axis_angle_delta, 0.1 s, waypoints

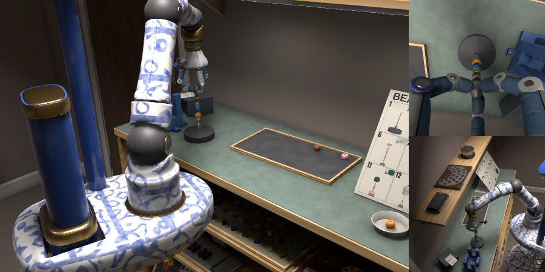R 364 388 175, 0 0 -100, 4 100 0, 12, tips 0 -14 132, 12 6 132, -12 9 133. Base. Camera -231 -987 694, 37 83 -42, 90 -43 -5

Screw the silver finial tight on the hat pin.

position: 0.2 -0.2 0.0; rotation: 0.00 0.00 -1.00 50.7; gripper: 0.0; thumb: 0.0 0.4 -0.3; index: -0.8 -0.4 -0.5; middle: 0.7 -0.6 -0.5
base: 0.0 0.0 0.0
